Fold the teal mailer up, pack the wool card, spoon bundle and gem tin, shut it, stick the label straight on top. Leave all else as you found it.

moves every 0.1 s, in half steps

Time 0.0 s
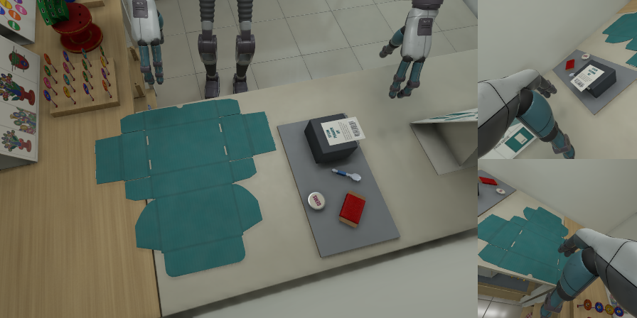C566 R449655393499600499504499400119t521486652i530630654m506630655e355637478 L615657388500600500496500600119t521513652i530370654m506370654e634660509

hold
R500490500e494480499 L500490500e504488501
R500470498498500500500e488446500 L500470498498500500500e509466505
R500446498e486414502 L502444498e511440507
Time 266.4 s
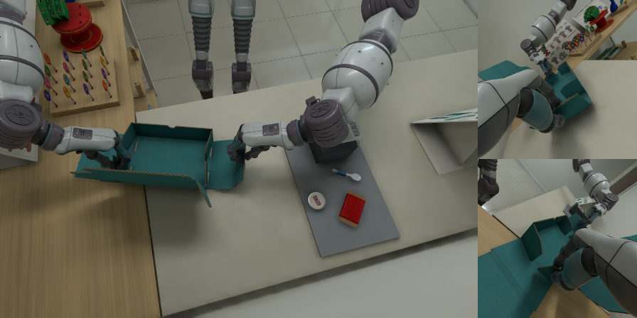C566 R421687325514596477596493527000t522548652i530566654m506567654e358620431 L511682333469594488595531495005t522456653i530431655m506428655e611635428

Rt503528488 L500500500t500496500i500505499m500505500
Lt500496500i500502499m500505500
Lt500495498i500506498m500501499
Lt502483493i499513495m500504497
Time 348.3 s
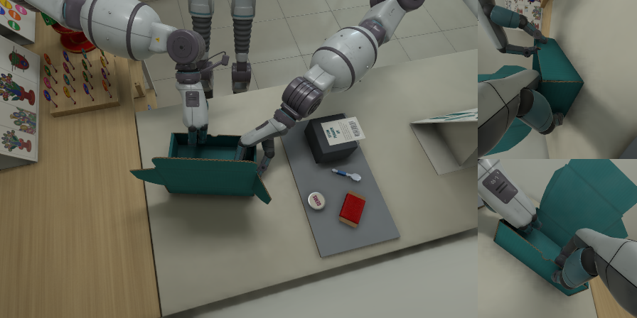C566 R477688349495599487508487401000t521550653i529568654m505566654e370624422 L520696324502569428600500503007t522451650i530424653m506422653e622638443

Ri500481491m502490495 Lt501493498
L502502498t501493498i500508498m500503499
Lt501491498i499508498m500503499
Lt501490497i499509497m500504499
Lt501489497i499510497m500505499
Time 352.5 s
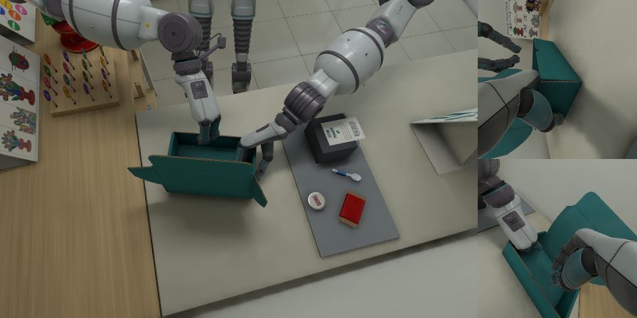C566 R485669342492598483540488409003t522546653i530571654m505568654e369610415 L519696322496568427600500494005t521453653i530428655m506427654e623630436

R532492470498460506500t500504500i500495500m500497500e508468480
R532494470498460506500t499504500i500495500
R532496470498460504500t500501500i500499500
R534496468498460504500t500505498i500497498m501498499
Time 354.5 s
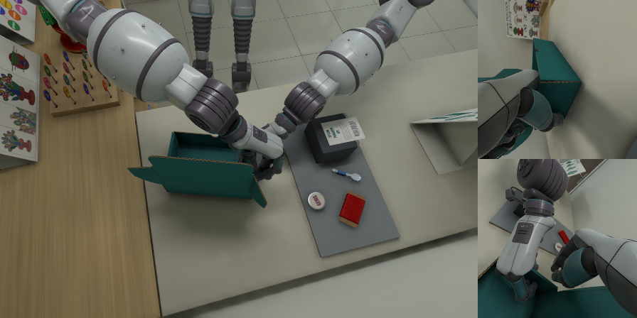C566 R520672317499596472600499494000t521551653i530566655m506563654e404593392 L519696322496568427600500494005t520453653i529428655m506427654e623630436

hold
hold
hold
R494510494
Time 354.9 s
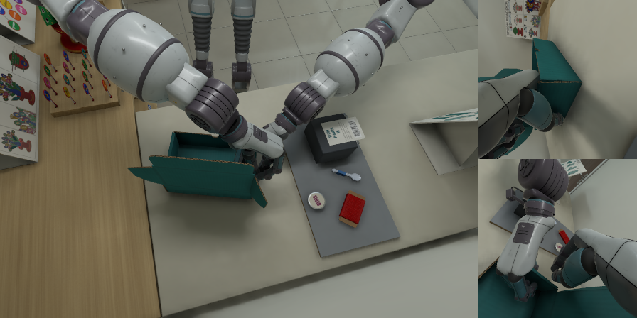C566 R520673317499596472600500494000t521551653i530566655m506563654e404593392 L519696322496568427600500494005t520453653i529428655m506427654e623630436

R490520490500502500500
R492524490
R496520494500502500500
R500516496
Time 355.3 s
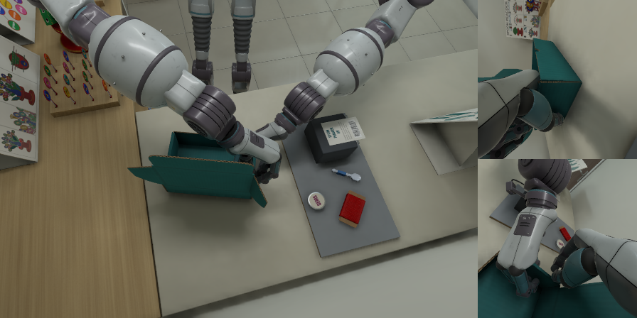C566 R518677315498596472600500493000t521551653i530566655m506563654e405595392 L519696322496568427600500494005t520453653i529428655m506427654e623630436

R500516500
R500516502
R500514500
R500512500t501504499i499497499m500499500
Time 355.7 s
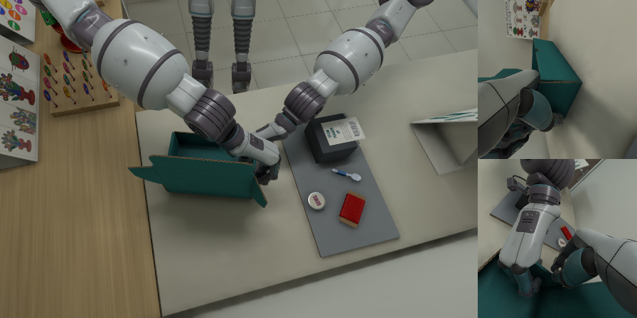C566 R518679315498596472600500493000t521551653i530566655m506563654e405597392 L519696322496568427600500494005t520453653i529428655m506427654e623630436

Rt502509497i499493497m500497499 Lt499491497i500508497m501503499
Rt502513495i499491496m500496498 Lt499489496i500509497
Rt502512496 Lt499488496m501504499
Ri500492497 Li500509497m500503499
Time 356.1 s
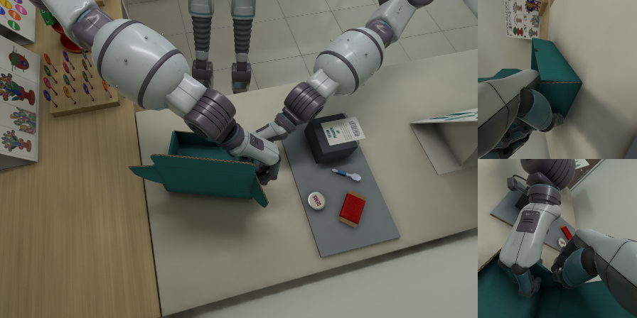C566 R518679315498596472600500493000t520553652i529565654m506562654e405597392 L519696322496568427600500494005t520454653i529429654m506428654e623630436

Ri500493497
Rt502510496 Lt500487496
R500514498
R500516498
R500516500t502509496i500494498
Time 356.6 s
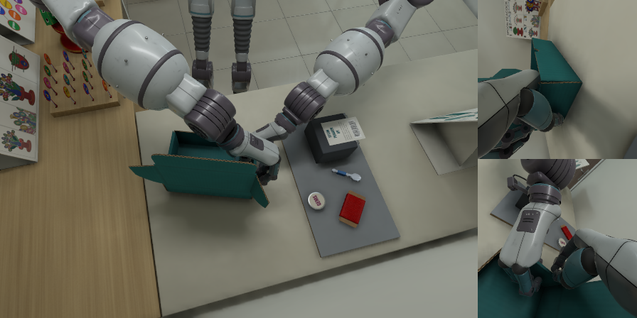C566 R518679315498596472600500493000t520553652i530565654m506562654e405597392 L519696322496568427600500494005t520453653i529429654m506428654e623630436

R500516498t502509496m500498499
R500516498
Rt502508497i500495498m500497499 Lt500490496i500507497m500502499
Rt501503499i500498499m500499500 L494496496502502500500t500497499i500502499m500501500
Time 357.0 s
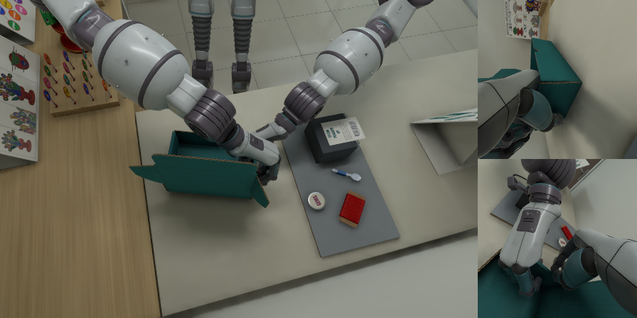C566 R518680315498596472600500493000t520553651i531565654m506562654e405597392 L519696322496568427600500494005t520454653i529429654m506428654e623630436

Rt501500500i500501500m500500501 L488494494t500501500i500499500m500499500
L488494494502502500500
Ri500499500m500499500 Li500498500m500498500
Ri500499500 Lt499498499i500499500m500498500
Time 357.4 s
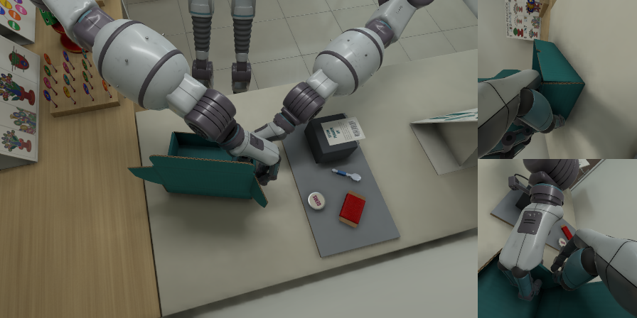C566 R518680315498596472600500493000t520551651i531566654m506562654e405597392 L517695322495569428600500493012t521459654i530427654m506427654e622630435

Lt499499499i500497500m500496500
Lt499504499i500493500m500493500
Lt499508499i500489500m500491501
Rt501501500i500498500 Lt499511498i500486499m500491500
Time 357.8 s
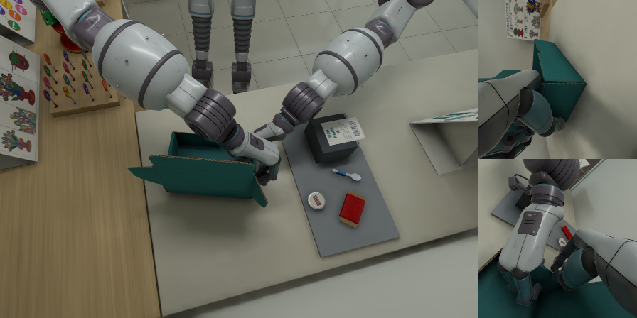C566 R518680315498596472600500493000t520552651i531566654m506562654e405597392 L517695322495569428600500493026t521465653i530418654m506418655e622630435

Rt501502500i500498499 Lt500508499i500489499
Ri500497499m500499499 Lt501503500i500497500m500498500
Rt501503499 Lt501499501i500503501
Rt501501500i499499500 Li500505501
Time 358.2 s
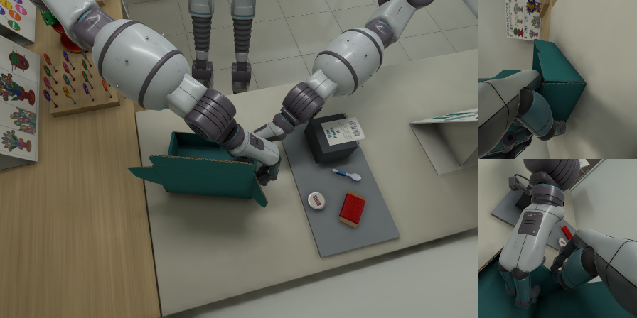C566 R518680315498596472600500493000t520552651i531566654m505562654e405597392 L517695322495569428600500493036t521470653i530412655m506415655e622630435

hold
Rt501502500i499497499 Li500503500
Rt502504499
Rt502505499i500496498m501498499
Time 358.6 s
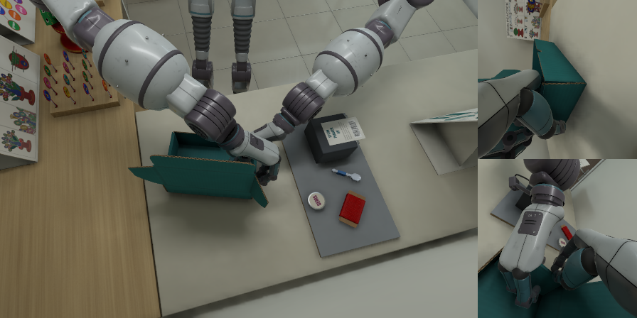C566 R518680315498596472600500493000t520552651i530566654m505562654e405597392 L517695322495569428600500493034t521469653i530415655m506415655e622630435

Rt502506499i500495498
Rt502507499 L502502496
Rt502508498i499494498m500497499
Rt503508497i499493497m500496498 Li501502499
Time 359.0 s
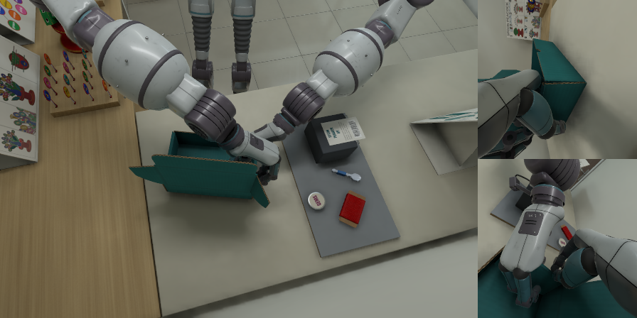C566 R518680315498596472600500493000t520554651i530566654m506563654e405597392 L517695322495569428600500493033t521469653i530415655m506415655e622629434

Rt503510497i499492497
hold
hold
Rt503512496i500490496m500495498 L506502498t500496500i499499500m500504500
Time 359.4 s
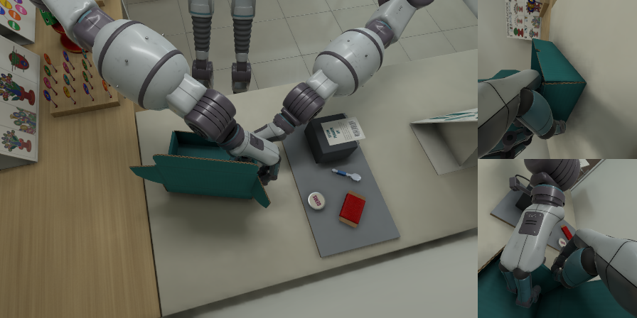C566 R518680315498596472600500493000t520554651i530566654m506563654e405597392 L517695322495569428600500493033t521469653i531416654m506415655e622629434

Rt503513496 L510502496t500495500m500505500e506488496
Rt504513495i499489495m501494497 Lt500495500i499499501m500505500
Rt504513495 Lt500496500i500499500m500505500
Lt500496500m500506500
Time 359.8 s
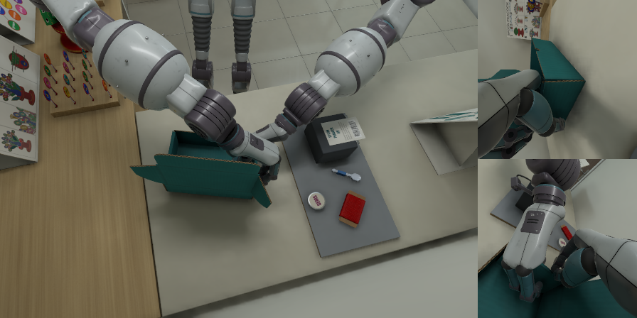C566 R518680315498596472600500493000t520555651i529566654m506563654e405597392 L518695321495569428600500493025t521463653i530414655m506421655e623628434

Ri500488496 Lt500496500m500500499
Rt503510497i500491497m500495498 Lt500496500m500499499
R500512498t503505499i500494498m500497499 Lt500496500i500499500
R498500498t502501500i499497499m500498499 Lt500496500
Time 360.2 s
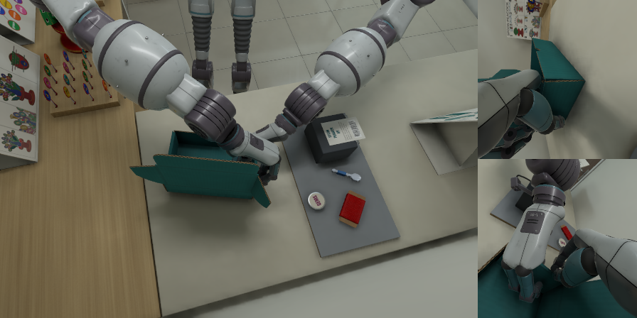C566 R518679315498596472600500493000t520554652i530566654m506563655e405597392 L518695321495569428600500493021t521458653i530413654m506420654e623628434

R496486498 Lt500496500
R492478498t502504499i499496499 Lt500496500i500499500
R486476498t502505499i500494498 Lt500497499i500502500
R480482498t502506498e484484502 Lt501491497i500506499m500504499
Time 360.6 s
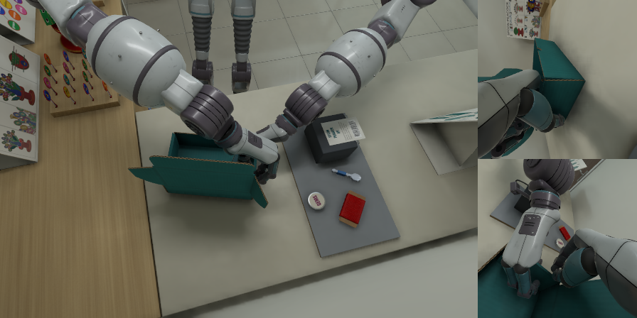C566 R516675315498596472600500493000t520553652i530566655m506563655e403596392 L518695321495569428600500493019t522456653i530414654m506419654e623628434

R476488496t502507498i500494498 L500502502t501485494i500511498m500507498
Ri499494498 Lt501485495i500510498
R494500500t502508497i499493497m500498498 Li500507498m500507498
Rt502502499i499496498m500500499 Lm500506498
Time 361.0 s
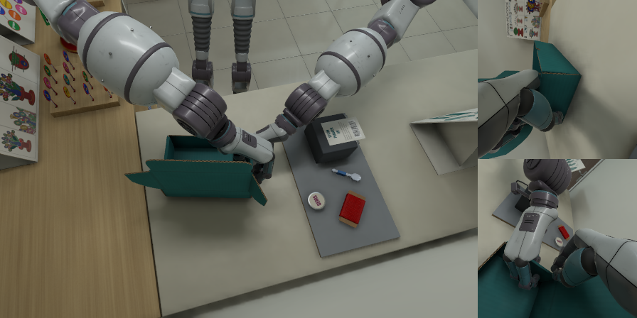C566 R514674314498596472600500493000t520554652i530566655m506563654e401594393 L518695321495569428600500493005t522448651i530422653m506423654e623628434

Rt501499500i500498499 Lt500494498i500503499
Lt501492497i500504499
Lt501491497m501506498
R500504502i500498500 L498502504i500505499m501507498
hold
